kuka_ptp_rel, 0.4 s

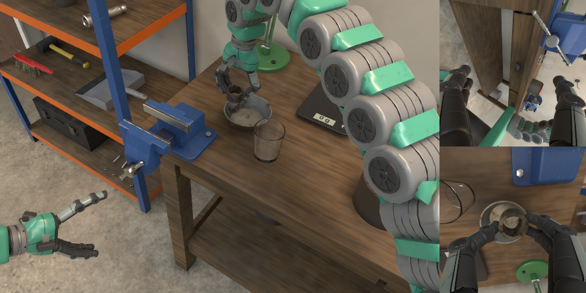R joints 8 17 0 8 1 31 -29, 769 -317 1013, 10 2 -100, 94 33 10, 36, tips 0 -27 145, 12 27 146, -12 25 146. L joints 13 20 6 16 49 30 63, 690 137 902, -4 -89 -46, 18 -46 87, 126, tips 0 75 145, 12 -74 147, -12 -74 147. Camera 173 186 1648, 54 -41 -74, -59 -80 1

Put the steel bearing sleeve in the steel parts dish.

R: PTP_REL {A1 1.75, A2 0.95, A3 1.06, A4 0.19, A5 -1.04, A6 -0.79, A7 -3.66}
R: GRIP(20.9)
L: GRIP(125.9)
